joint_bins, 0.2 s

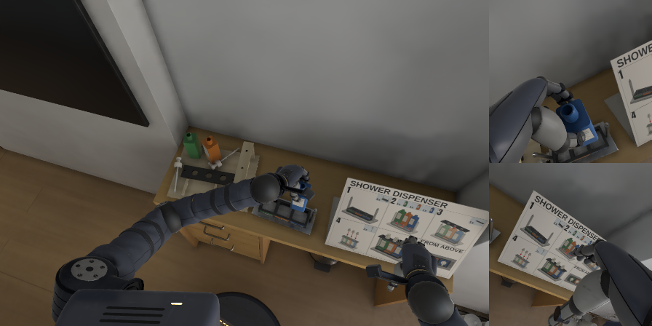R joints 81 92 -86 133 -121 60 -130, 431 -351 1142, 0 0 -100, 100 0 0, 96, tips 15 -12 123, 21 106 124, 4 106 125, -13 107 122, -28 104 102. L joints 42 8 -50 102 15 -87 67, 549 -58 1085, 2 -33 -94, -100 -7 0, 43, tips 15 -16 124, 24 -74 125, 6 -74 125, -10 -42 56, -22 -42 51. Torso joints 860. Base. Camera 157 -108 1995, 40 24 -89, 42 -90 -6

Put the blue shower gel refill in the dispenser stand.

128 128 128 128 127 128 129 255 128 128 128 128 128 128 128 128 128 128 128 128 128 128 128 117 125 117 108 116 154 132 75 128 128 128 128 128 128 128 128 128 128 128 128 128 128 128 129 128 128 128
